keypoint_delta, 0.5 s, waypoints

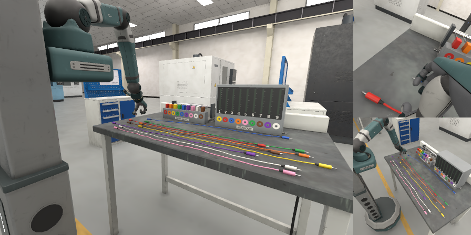R -265 214 1133, -33 93 17, 60 7 80, 25, tips 16 18 107, 17 72 108, 6 44 74. Base. Camera 260, 0 20 98, 100 0 0

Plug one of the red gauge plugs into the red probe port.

R472510486496494529486489515t501506498i501494500m500500501 B500500500
